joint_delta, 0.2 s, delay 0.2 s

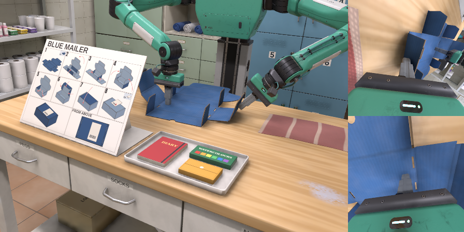R joints 81 25 -108 90 -99 69 67, 583 -86 15, 0 -1 -100, 2 -100 1, 0. L joints 74 55 -99 94 120 -46 -160, 577 213 53, 1 -65 -76, 2 -76 65, 0. Torso joints 663. Base. Camera 1708 419 468, -85 -36 -39, -41 91 4

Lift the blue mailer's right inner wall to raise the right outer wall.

R490496497490495491495500 L660412399566309421797500 T504 B500500500
